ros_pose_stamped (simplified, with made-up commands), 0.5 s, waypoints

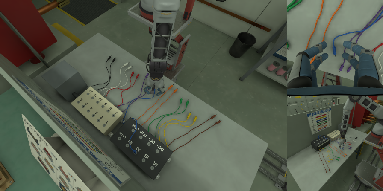R 489 283 58, 0 0 -100, 47 -88 0, 41, tips 18 -28 146, 18 29 146, -18 28 146, -18 -28 147. Base. Camera 862 500 830, -36 -28 -89, -64 77 1
pose: {position: {x: 0.4894, y: 0.2830, z: 0.0577}, orientation: {x: -0.971, y: -0.240, z: -0.002, w: 0.001}}
gripper: {position: 0.0407}
thumb: {thumb_x: 0.0181, thumb_y: -0.0281, thumb_z: 0.1462}
index: {index_x: 0.0184, index_y: 0.0286, index_z: 0.1462}
middle: {middle_x: -0.0184, middle_y: 0.0278, middle_z: 0.1464}
ring: {ring_x: -0.0184, ring_y: -0.0282, ring_z: 0.1465}
base: {forward: 0.0000, left: 0.0000, turn_left: 0.000}

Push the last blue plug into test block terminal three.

pose: {position: {x: 0.4888, y: 0.2822, z: 0.0489}, orientation: {x: -0.971, y: -0.240, z: -0.002, w: 0.001}}
gripper: {position: 0.0410}
thumb: {thumb_x: 0.0181, thumb_y: -0.0282, thumb_z: 0.1462}
index: {index_x: 0.0184, index_y: 0.0283, index_z: 0.1461}
middle: {middle_x: -0.0184, middle_y: 0.0276, middle_z: 0.1464}
ring: {ring_x: -0.0184, ring_y: -0.0281, ring_z: 0.1466}
